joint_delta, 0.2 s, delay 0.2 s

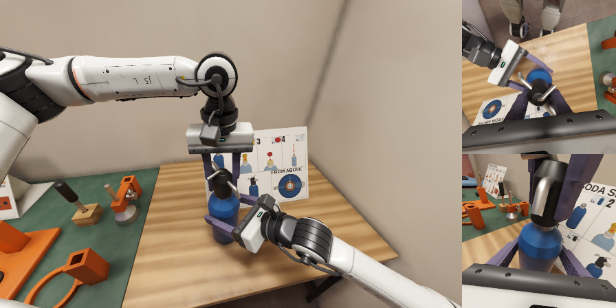R joints 44 27 -69 118 -143 41 16, 416 133 128, 35 83 -44, 92 -38 0, 93. L joints 112 35 -95 107 -71 92 -89, 412 121 238, 0 0 -100, -33 94 0, 49. Torso joints 318. Base. Camera 154 24 542, 77 23 -60, 28 -96 0

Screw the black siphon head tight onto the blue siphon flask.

R500499499497501501500490 L484499519499492515354490 B500500500
